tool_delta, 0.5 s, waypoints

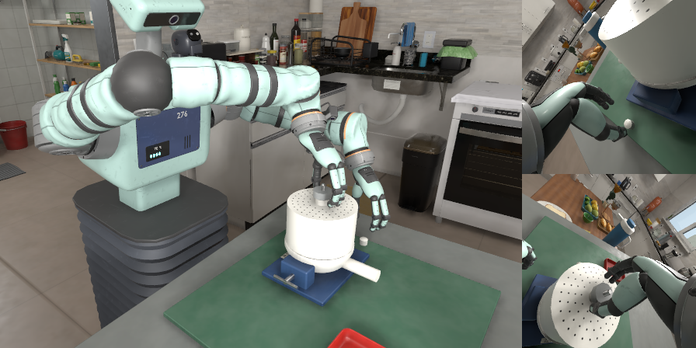R 119 311 626, 0 100 0, 37 0 -93, 49, tips 14 7 104, 20 69 105, 6 69 105. L 228 418 716, 0 100 0, -46 0 89, 45, tips 13 -11 105, 20 -68 106, 5 -69 105. Base. Camera 491, 0 40 92, 100 0 0

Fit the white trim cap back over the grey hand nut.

R500490499500500500491t499501500i500492500m500492500 L497503539500500500483t500493500i500510500m500509500 B500500500
